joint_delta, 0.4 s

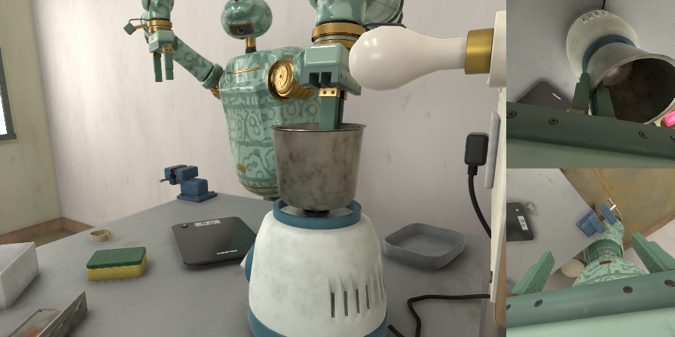R joints 139 10 -91 90 -93 117 -137, 411 14 378, 0 0 -100, 0 -100 0, 110. L joints 22 112 -24 70 142 -92 120, 376 707 247, 13 6 -99, 85 50 15, 6. Torso joints 240. Camera 698 1077 313, -47 -86 -20, -88 48 -3

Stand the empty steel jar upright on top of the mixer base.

R500500500501500500500500 L503495494504492511499494
